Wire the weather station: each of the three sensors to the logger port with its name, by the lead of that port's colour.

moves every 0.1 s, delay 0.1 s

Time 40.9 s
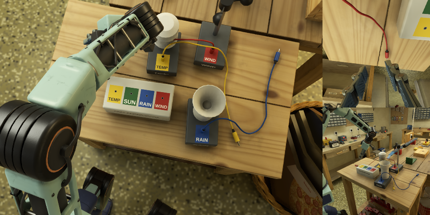C578 R455725333443582507506513401044e461618268

R488535491490506508500
R491528496496502503500
R494516498
hold
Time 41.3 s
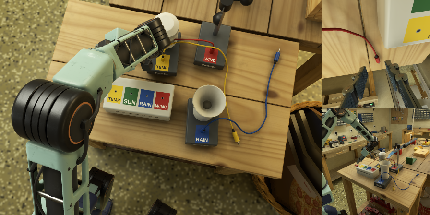C578 R450738330435576501499500400044e463625275

hold
hold
R494506499500500500483
R489512499
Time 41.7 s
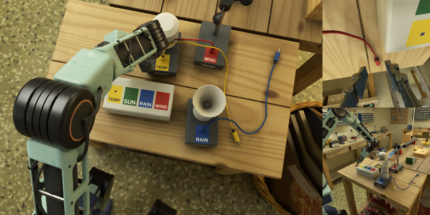C578 R450739330435576501499500400044e463625275

R485516499
R485516499500500499500
R488513499
R491510500
